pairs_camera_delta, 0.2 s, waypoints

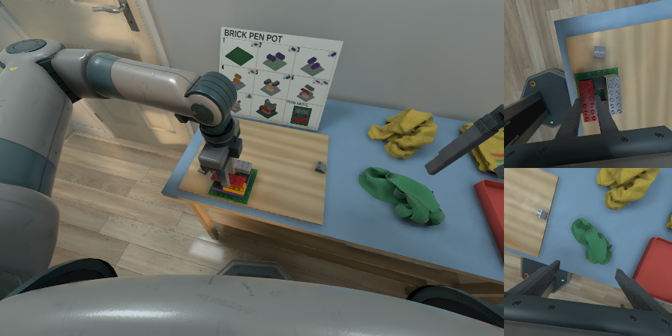R 439 2 395, 0 55 83, 100 6 -4, 128. L -68 25 551, 0 55 83, 28 -80 53, 31. Camera 568, 0 -55 -84

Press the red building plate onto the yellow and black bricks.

R: position x=+0 y=+0 z=+0 rotation rx=+0.1 ry=+0.0 rz=+0.0 | L: position x=+0 y=+3 z=+4 grip=-31
